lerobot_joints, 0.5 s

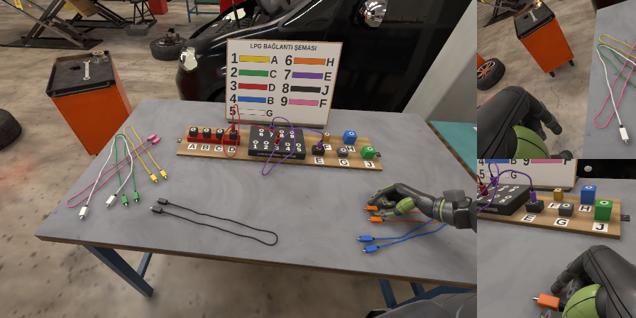R joints 102 114 -133 97 147 -28 -31, 315 -497 835, 23 60 -76, 94 -35 0, 10, tips 15 29 125, 15 65 126, 6 44 74, -10 40 66, -22 39 59. L joints 44 70 -21 105 68 -82 36, 489 398 1036, 3 -16 -99, -98 -18 0, 12, tips 15 -28 124, 15 -65 125, 6 -44 74, -10 -40 66, -21 -39 60. Torso joints 406. Base. Head -16 45. Camera 97 -23 1377, 68 -20 -71, -28 -96 0
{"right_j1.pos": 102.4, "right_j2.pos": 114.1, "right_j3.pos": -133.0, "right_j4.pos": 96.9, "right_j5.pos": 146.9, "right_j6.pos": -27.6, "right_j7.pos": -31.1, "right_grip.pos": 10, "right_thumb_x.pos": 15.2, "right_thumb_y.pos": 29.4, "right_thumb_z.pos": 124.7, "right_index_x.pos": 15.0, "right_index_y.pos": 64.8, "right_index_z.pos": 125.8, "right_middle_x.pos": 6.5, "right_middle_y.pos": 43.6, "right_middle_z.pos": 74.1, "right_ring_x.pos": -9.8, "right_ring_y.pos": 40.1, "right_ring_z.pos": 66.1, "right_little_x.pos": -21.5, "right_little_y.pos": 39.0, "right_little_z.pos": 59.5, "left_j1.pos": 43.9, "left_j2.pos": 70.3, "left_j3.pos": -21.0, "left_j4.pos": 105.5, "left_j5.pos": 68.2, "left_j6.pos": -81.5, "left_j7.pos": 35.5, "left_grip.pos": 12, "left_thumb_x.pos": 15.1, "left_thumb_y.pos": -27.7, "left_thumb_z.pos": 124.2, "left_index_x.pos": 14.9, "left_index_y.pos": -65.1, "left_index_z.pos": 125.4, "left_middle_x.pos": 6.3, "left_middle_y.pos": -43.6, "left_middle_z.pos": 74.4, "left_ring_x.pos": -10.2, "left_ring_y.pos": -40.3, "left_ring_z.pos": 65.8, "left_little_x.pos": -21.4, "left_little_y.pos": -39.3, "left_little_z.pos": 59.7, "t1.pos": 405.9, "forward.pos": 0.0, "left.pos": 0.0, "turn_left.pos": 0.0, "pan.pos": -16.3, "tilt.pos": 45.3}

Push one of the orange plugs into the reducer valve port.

{"right_j1.pos": 102.9, "right_j2.pos": 114.1, "right_j3.pos": -133.8, "right_j4.pos": 96.9, "right_j5.pos": 147.0, "right_j6.pos": -27.2, "right_j7.pos": -31.5, "right_grip.pos": 0, "right_thumb_x.pos": 14.9, "right_thumb_y.pos": 37.3, "right_thumb_z.pos": 125.0, "right_index_x.pos": 16.5, "right_index_y.pos": 55.5, "right_index_z.pos": 125.8, "right_middle_x.pos": 5.9, "right_middle_y.pos": 43.5, "right_middle_z.pos": 74.1, "right_ring_x.pos": -9.8, "right_ring_y.pos": 40.2, "right_ring_z.pos": 66.5, "right_little_x.pos": -21.2, "right_little_y.pos": 39.0, "right_little_z.pos": 59.9, "left_j1.pos": 44.0, "left_j2.pos": 70.2, "left_j3.pos": -21.0, "left_j4.pos": 105.5, "left_j5.pos": 68.1, "left_j6.pos": -81.6, "left_j7.pos": 35.5, "left_grip.pos": 12, "left_thumb_x.pos": 15.1, "left_thumb_y.pos": -27.7, "left_thumb_z.pos": 124.3, "left_index_x.pos": 14.7, "left_index_y.pos": -65.3, "left_index_z.pos": 125.3, "left_middle_x.pos": 6.1, "left_middle_y.pos": -43.9, "left_middle_z.pos": 74.6, "left_ring_x.pos": -10.3, "left_ring_y.pos": -40.2, "left_ring_z.pos": 65.0, "left_little_x.pos": -21.1, "left_little_y.pos": -39.3, "left_little_z.pos": 59.8, "t1.pos": 405.7, "forward.pos": 0.0, "left.pos": 0.0, "turn_left.pos": 0.0, "pan.pos": -16.2, "tilt.pos": 45.3}
